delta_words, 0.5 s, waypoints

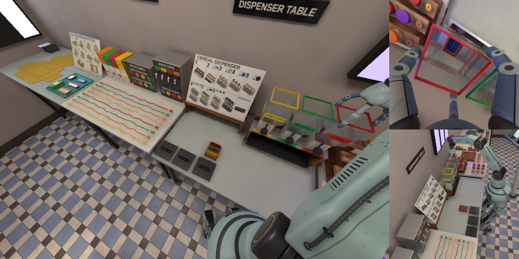R 635 399 350, 1 100 -1, -88 1 47, 133, tips 0 -75 147, 65 36 147, -65 35 147. Base. Camera 721, 0 81 58, 100 0 0

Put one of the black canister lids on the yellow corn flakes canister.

R up 33 open 9t500496500i504504500m497504500 B500500500
